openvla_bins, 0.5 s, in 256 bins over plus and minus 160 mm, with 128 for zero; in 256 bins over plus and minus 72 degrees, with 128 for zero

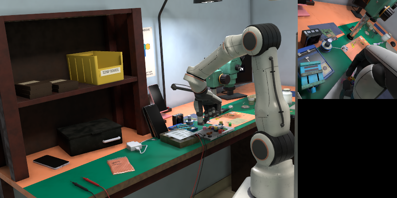R 264 124 1720, 6 98 21, 51 -21 83, 2, tips 24 49 155, 26 84 157, 8 62 106, -14 57 93, -31 55 84. Camera 560, -8 -97 -22

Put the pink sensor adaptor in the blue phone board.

129 138 130 128 128 128 3 128 128 128 128 128 128 128 128 128 128 128 128 128 128 128
